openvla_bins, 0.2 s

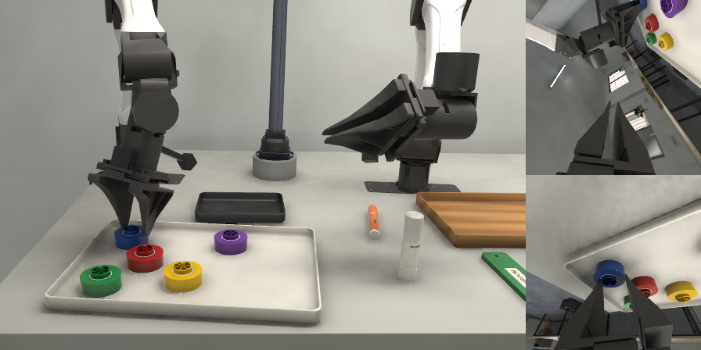R -196 78 770, -24 97 0, 94 23 -27, 37. L 96 -54 686, -94 3 -35, 19 88 -44, 10. Camera 1152, 2 -95 -31

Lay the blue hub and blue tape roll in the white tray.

128 128 128 128 127 127 171 128 128 128 128 128 128 35
